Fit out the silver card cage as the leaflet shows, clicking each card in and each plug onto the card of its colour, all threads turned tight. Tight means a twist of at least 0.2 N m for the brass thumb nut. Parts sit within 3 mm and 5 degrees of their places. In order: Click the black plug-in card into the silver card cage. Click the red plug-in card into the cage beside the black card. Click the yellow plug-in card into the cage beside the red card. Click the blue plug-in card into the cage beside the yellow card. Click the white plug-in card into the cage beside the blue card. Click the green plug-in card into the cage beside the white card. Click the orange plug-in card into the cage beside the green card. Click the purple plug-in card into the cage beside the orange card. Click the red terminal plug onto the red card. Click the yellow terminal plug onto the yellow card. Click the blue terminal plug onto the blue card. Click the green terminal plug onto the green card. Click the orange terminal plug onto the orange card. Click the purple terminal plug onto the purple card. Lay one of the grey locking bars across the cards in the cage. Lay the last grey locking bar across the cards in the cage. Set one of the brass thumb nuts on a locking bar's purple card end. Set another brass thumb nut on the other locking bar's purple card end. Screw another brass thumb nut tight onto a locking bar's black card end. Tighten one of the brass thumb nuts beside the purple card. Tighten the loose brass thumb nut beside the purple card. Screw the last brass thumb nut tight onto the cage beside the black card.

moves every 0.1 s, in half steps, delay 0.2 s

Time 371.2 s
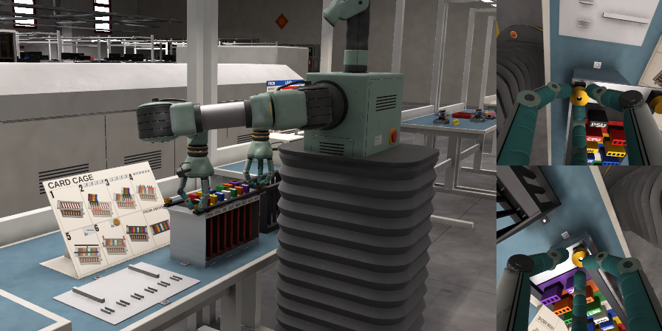C511 R516604700500600499494499400026t500475646i511508641m479513646e569549746 L470605631501600500400501495020t500518646i516491645m486491646e454536563

R511464499i530512509 L502496499499504502500t500483492i481511489m521513486
R498438501500486500500i528512507 L503496497499510502500
R471420508499462502500i495499499 L503496497500516500500
R449422512500438500500i484494497 L502496499500540500500t500483491
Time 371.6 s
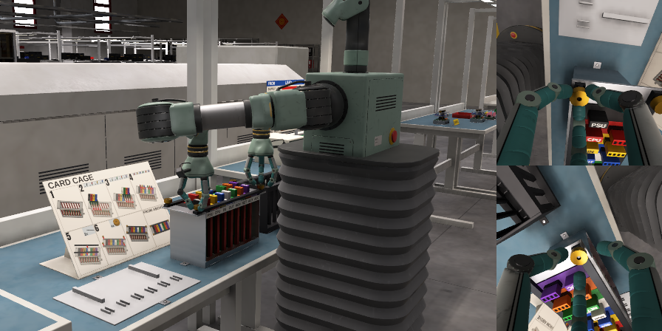C511 R516596701501600499498499400047t500475647i541520650m479513646e568545747 L470605631500600500400500499019t500518646i515491645m485492646e454536563

R434424514500422500500i482493497 L502496499500580500500
R442438513500432500500 L502496499500612500500
R469464508500460500500i495498499 L502496499500628500500
L502496499500632500500
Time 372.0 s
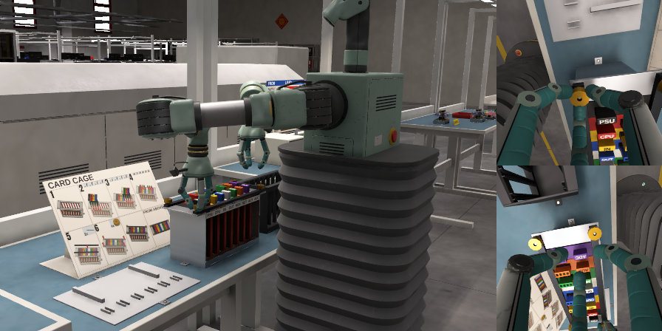C511 R504584703501600499540499408035t500475647i523513647m479513646e561531745 L470605631500600500413500549019t500518646i515491645m485492646e454533564

L502496499500632500500t500481490i479513487m524514484
L502496499500632500500t500478488i477514484m527515481
L502496499500632500500t500476486i474516481m529517478e499464516
L502496499500632500500
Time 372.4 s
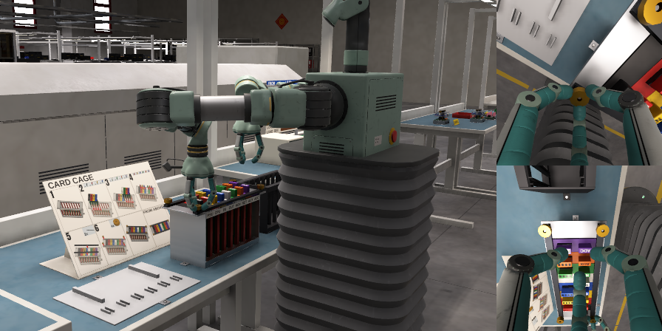C511 R504583704501600499543499410034t500475647i522512647m479513646e560530745 L470605631500600500478500598019t500518646i515491645m486492646e453527565

L504496499500632500500
L504494499500624500500
R502496499 L504494499500608500500t500479488i476514484m526516481
L502496499500590500500t500478487i475514482m527517479
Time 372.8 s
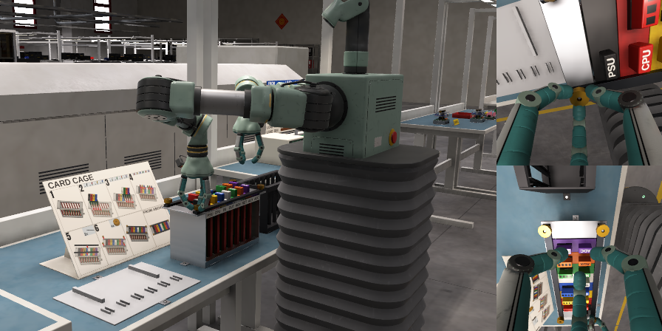C511 R504583704501600499543499410034t500475647i522512647m479513646e560530745 L470605631501600500556500583019t500517646i515491645m486492646e453521567

L504494499500574500500t499477486i473515481m528517478
L504494499500562500500t499479488i476514484m526515481
L504494499500552500500t499478488i475515483m528516480
L502494499500544500500t499477487i474516481m529517478
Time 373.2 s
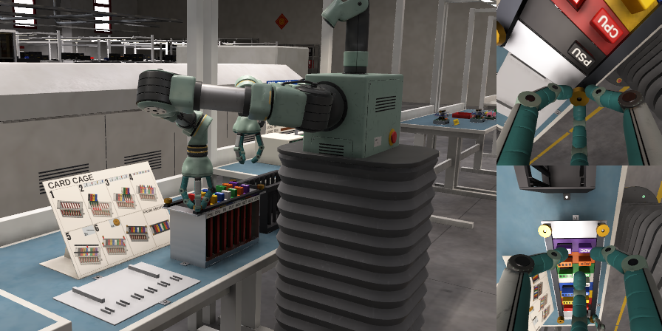C511 R504583704501600499543499410034t500475647i522512647m479513646e560530745 L470605631501600499585500552019t500517646i515490645m485492646e453518569

L502494499500538500500t499477487
L502494499500534500500t499477487m530516478
L503494497502530501500t499477487i475516482m530515479
L503494497501522502500
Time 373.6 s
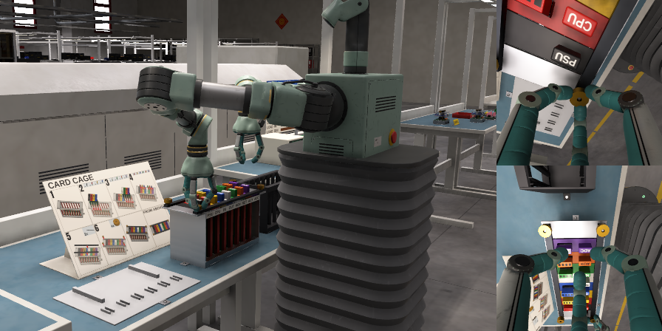C511 R504583704501600499543499410034t500475647i522512647m479513646e560530745 L470605631501600499596500529018t500517646i514490645m484493646e453516569

L503494497499512502500
Lt499477487i476517482m531515478
hold
hold
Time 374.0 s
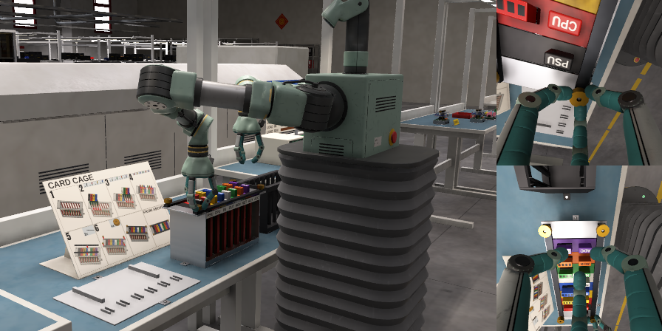C511 R504583704501600499543499410034t500475647i522512647m479513646e560530745 L470605631500600499598500519019t500517646i514489645m484493646e453516570

L502494499500512500500e500492508
L502494499500524500500
L502494499500532500500t499477487i476519482m531513478
L502496499502534501500t499477487m532513478
L502494499502534501500t499479489i480519484m530510481
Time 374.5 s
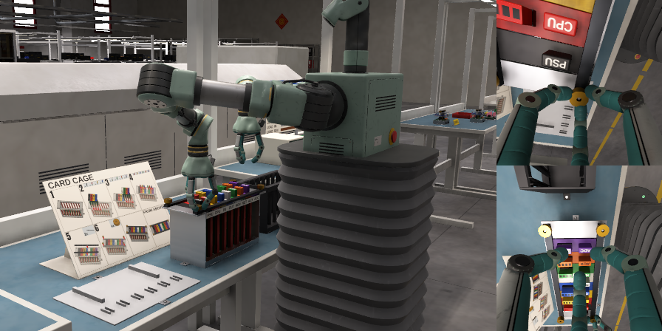C511 R504583704501600499543499410034t500475647i522512647m479513646e560530745 L470605631500600499600500509019t500517646i513489645m484494646e454514571

L502496501500530500500t499485492i485517488m524505487
L502496501500526500500t499485492i485519488m524504487
L501494502500522500500t498483490i482521485m527505484
Lt498480489i480523483m530506482
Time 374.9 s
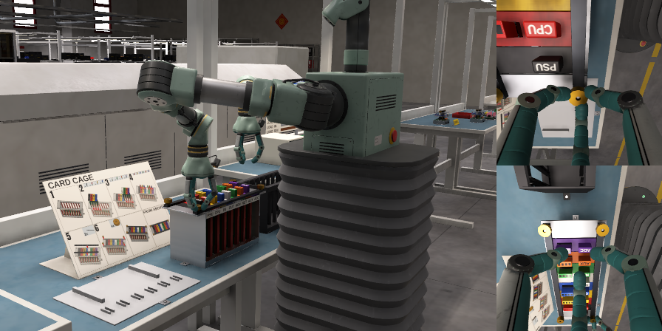C511 R504583703501600499543499410034t500475647i522512647m479513646e560530745 L470605630500600499599500489018t500516645i513487645m485496645e454513571

L503496503500508500500t498478487i477525480m532507479
Lt498478487
Lt498478487i478526479m532506479
Lt498478487m533505479
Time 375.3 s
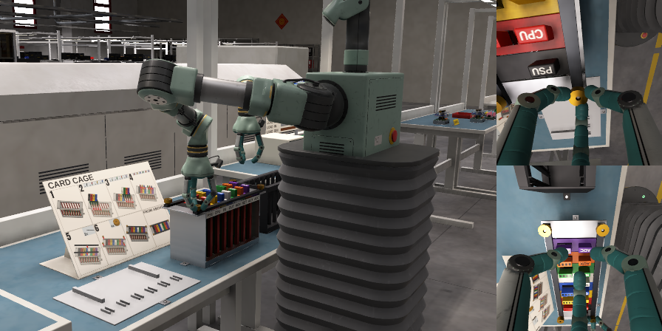C511 R504583703501600499543499410034t500475647i522512647m479513646e560530745 L470605630501600499598499481017t500516645i513487645m485496645e454513571

Lt498479487
L503494503499502502500t498479488i478527479
L503494503499506502500t498479488i479527479m533504479
L503494503500514500500t498479488m534504479
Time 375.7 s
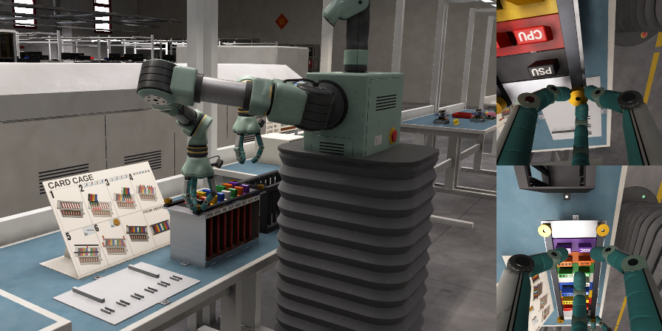C511 R504583703501600499543499410034t500475647i522512647m479513646e560530745 L470605630500600499598500480017t500516645i514488645m485495645e454513571

L503494503502522501500t498479488i479527479m534503479
L503494503502526501500t498479488
L503494503500524500500t498479488i478527479
L503494503500516500500t498479488m534503479
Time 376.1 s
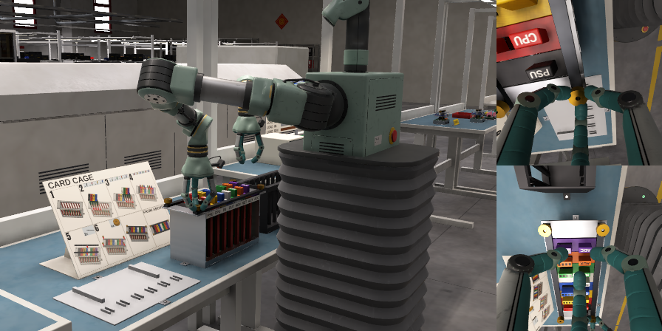C511 R504583703501600499543499410034t500475647i522512647m479513646e560530745 L470605630500600500595500468017t500516645i515489645m486495645e454512571

Lt498479488
Lt498479488m534502479
Lt498479488
Lt498479488m535502478
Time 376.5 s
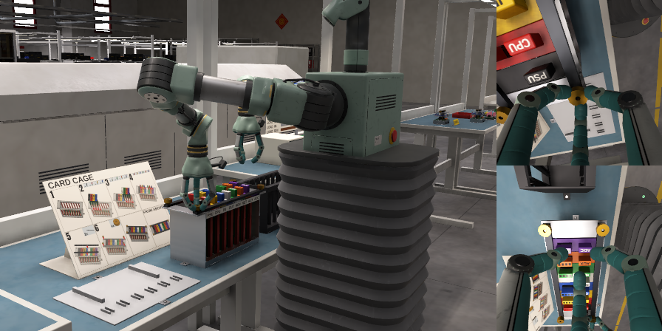C511 R504583703501600499543499410034t500475647i522512647m479513646e560530745 L470605630500600500593499464017t500516645i515489645m486494645e454512571

Lt498484492i479519484m528504484
Lt499494497i493508496m509502496
Lt500501500i500499500m499500500
Lt500502500i502499500m498499500
L503496503t500503500i503499500m498498500
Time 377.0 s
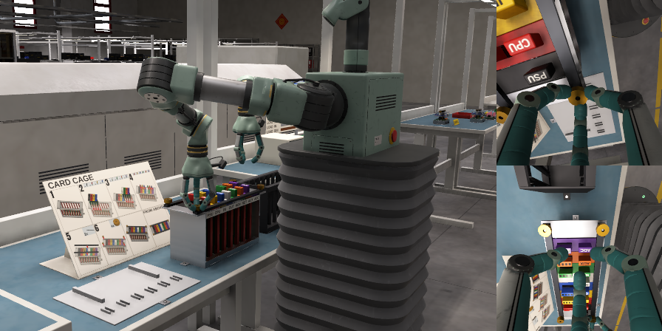C511 R504583703501600499543499410034t500475647i522512647m479513646e560530745 L470605630500600500593499463019t500517645i516489646m485495646e454512571

Lt500503500i504499500m498497500
Li502499500m499497499
Li501500500
hold
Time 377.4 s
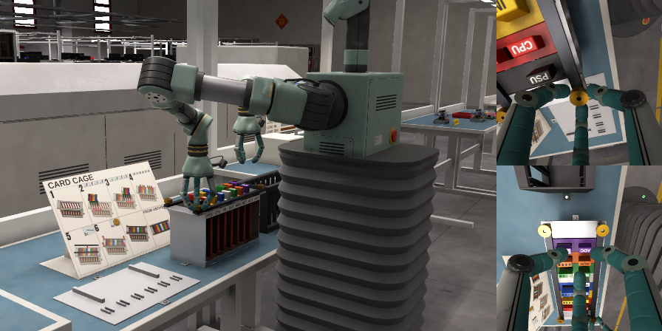C511 R504583704501600499543499410034t500475647i522512647m479513646e560530745 L470605631500600500593500463027t500521646i519487646m481492646e454511571

hold
L502492499
L502464499500498500500
L502434501500490500500m500501500
L499434504500456500500t500502500i501500500m498498501
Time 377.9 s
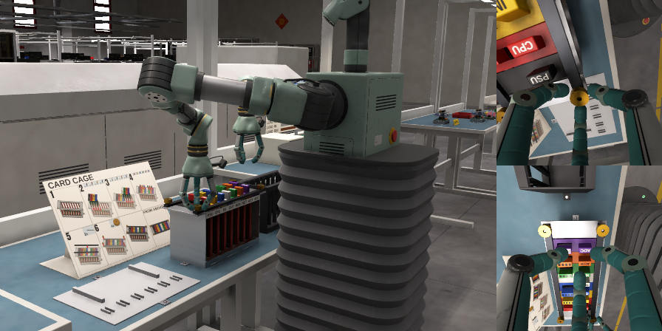C511 R504583704501600499543499410034t500475647i522512647m479513646e560530745 L470603631500600500593500463028t500521646i519487646m481491645e454510571

L498454508500416500500t500503501i501500501
L495476511500390500500i502500501m498497501
L492482512500382500500t500502501e498508506
L492484512500382500500m499498500
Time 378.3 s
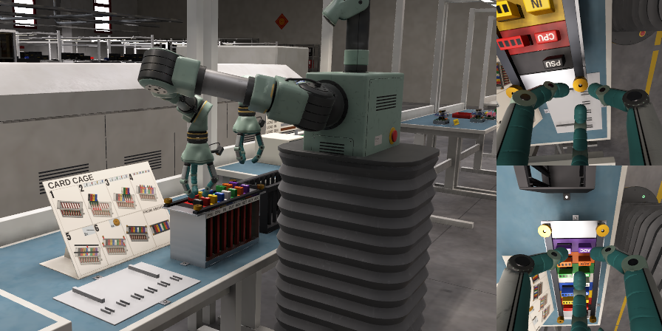C511 R504583703501600499543499410034t500475647i522512647m479513646e560530745 L469594632500600500600500497031t500523646i520487646m479490646e455507569

L493484510500380500500t500501500
L495482511500380500500
L493482510500380500500
L495484511500382500500
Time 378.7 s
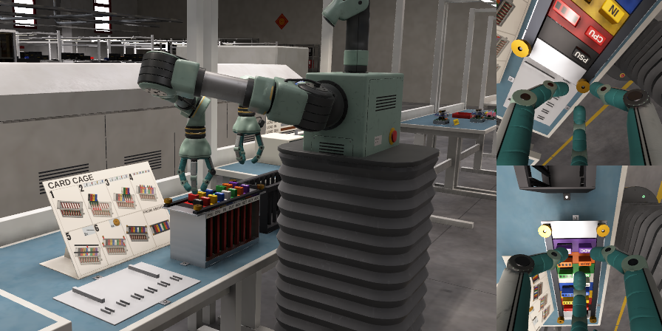C511 R504583704501600499543499410034t500475647i522512647m479513646e560530745 L467591634500600500568500573034t500525647i521488647m478488646e455509569

L492484512500382500500
L492484512500382500500
L494484513500380500500
L495484511499380502500e499504512
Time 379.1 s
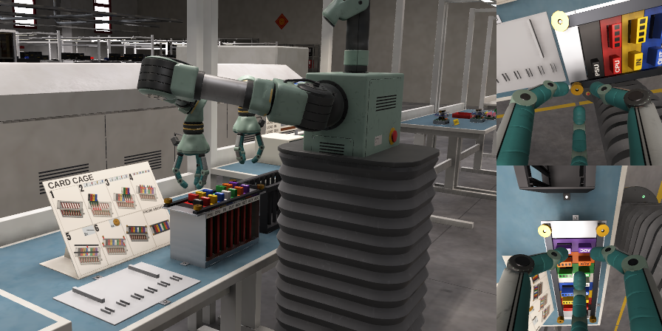C511 R504583703501600499543499410034t500475647i522512647m479513646e560530745 L466589637501600500499500600034t500525647i521488647m478488646e454511569

L495484511499380502500e499504512
L492482512500382500500
L492482512500382500500
L492484512500380500500
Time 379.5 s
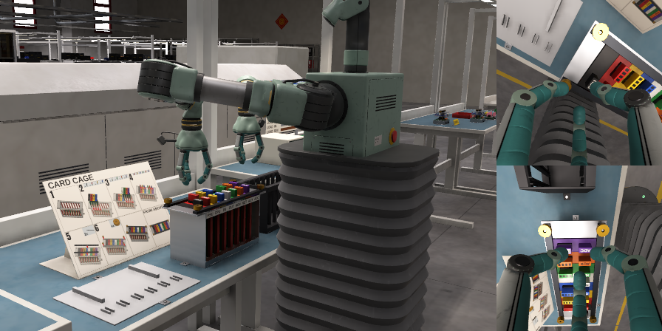C511 R504583704501600499543499410034t500475647i522512647m479513646e560530745 L464586639500600500430500571034t500525647i521488647m478488646e454512571

L495484511500388500500
L498490508500422500500
L501494502
hold
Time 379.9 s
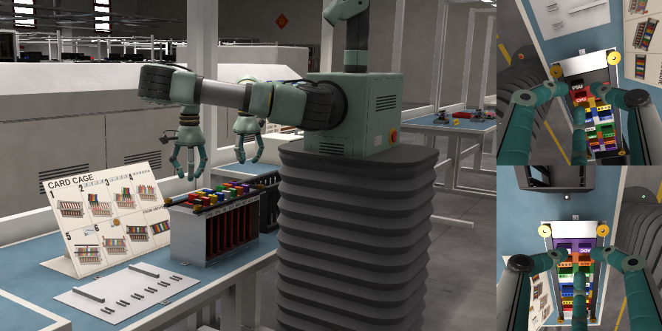C511 R504583704501600499543499410034t500475647i522512647m479513646e560530745 L462584641500600500401500511034t500525647i521488647m478488646e453515572

hold
hold
hold
hold
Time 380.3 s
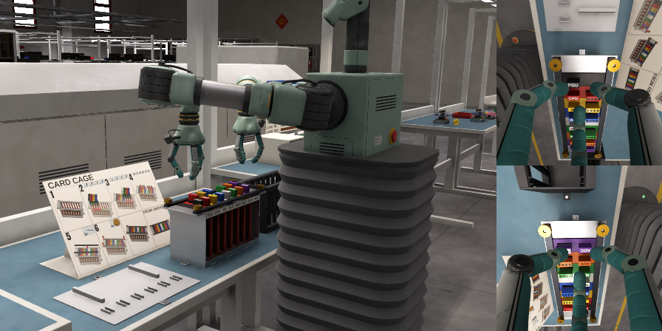C511 R504583703501600499543499410034t500475647i522512647m479513646e560530745 L462584641500600500400500507034t500525647i521488647m478488646e453515572

hold
hold
hold
hold
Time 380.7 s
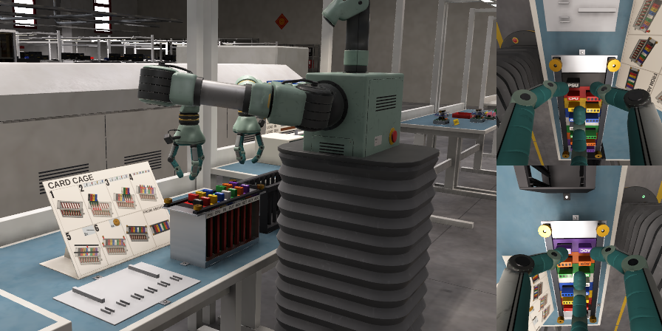C511 R504583704501600499543499410034t500475647i522512647m479513646e560530745 L462584641500600500400500507034t500525647i521488647m478488646e453515572

hold
hold
hold
hold
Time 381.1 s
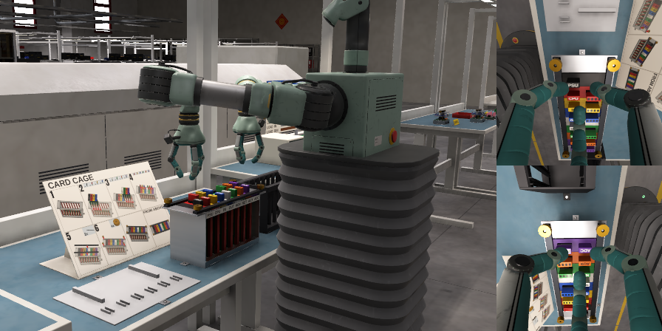C511 R504583704501600499543499410034t500475647i522512647m479513646e560530745 L462584641500600500400500507034t500525647i521488647m478488646e453515572

done
